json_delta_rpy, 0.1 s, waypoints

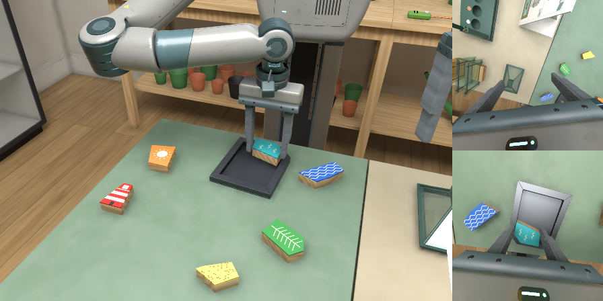R 429 -65 41, 0 0 -100, -15 -99 0, 69. L 669 227 285, 0 0 -100, 29 -96 0, 128. Camera 1161 -12 564, -79 -16 -59, -20 98 0

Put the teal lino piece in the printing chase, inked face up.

{"right": {"position": {"x": -2.5, "y": 2.8, "z": -8.0}, "grip": 0.52}, "left": {"position": {"x": 0.3, "y": -0.2, "z": -0.4}, "rotation": {"roll": -0.3, "pitch": -0.1, "yaw": -0.8}}}
